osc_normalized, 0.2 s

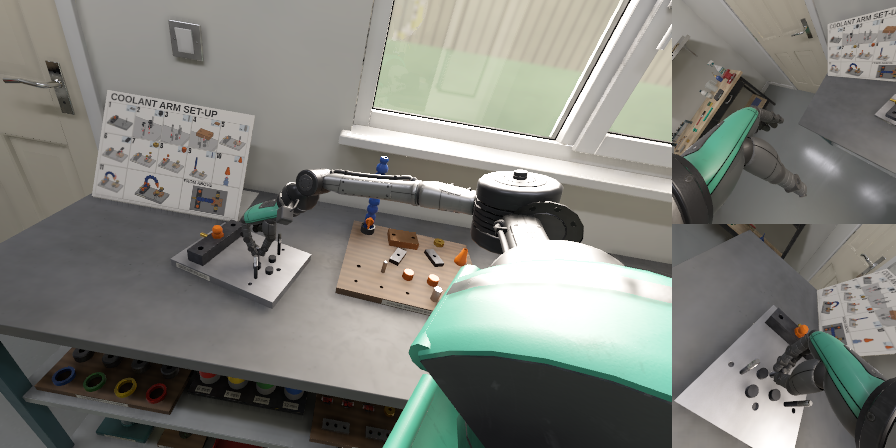R 552 -438 56, 4 0 -100, 92 38 4, 0, tips 16 38 125, 24 51 125, 7 55 125, -10 42 59, -21 41 54. L 555 -38 488, 0 0 -100, -100 0 0, 96, tips 15 12 123, 21 -106 124, 4 -106 125, -13 -107 122, -28 -104 102. Base. Head -53 26. Camera 134 -74 489, 45 -72 -53, -79 -60 14

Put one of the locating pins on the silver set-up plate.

[-0.002, 0.004, -0.025, 0.000, 0.000, 0.000, 1.00, -0.006, -0.029, 0.007, 0.002, 0.011, 0.004, 0.002, 0.020, 0.010, 0.000, 0.000, 0.000, 0.000, 0.000, 0.000, 0.000, 0.000, 0.000, 0.000, 0.000, 0.000, -1.00, 0.000, 0.000, 0.000, 0.000, 0.000, 0.000, 0.000, 0.000, 0.000, 0.000, 0.000, 0.000, 0.000, 0.000, 0.000, 0.000, 0.000, 0.000, 0.000, 0.000]
